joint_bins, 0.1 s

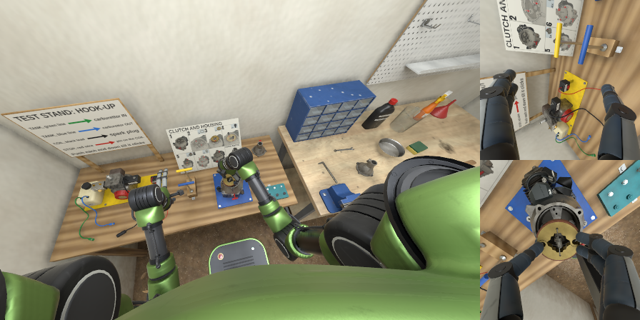R joints -21 0 112 20 -81 149, 461 -37 1008, -4 -4 -100, -57 -82 5, 50, tips 0 -34 145, 12 32 146, -12 33 147. L joints 4 -18 136 0 -108 0, 447 248 1077, 76 5 -64, -64 -5 -76, 126, tips 0 75 145, 12 -74 147, -12 -74 147. Torso joints 772. Base. Head -12 58. Camera 100 -13 1763, 52 -11 -85, -21 -98 0

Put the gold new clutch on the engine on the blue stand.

130 128 125 130 131 125 70 128 128 128 128 128 128 128 128 128 128 128 128 128 128 128 255 128 128 128 128 128 128 128 128 128 128 128 128 128 128 128
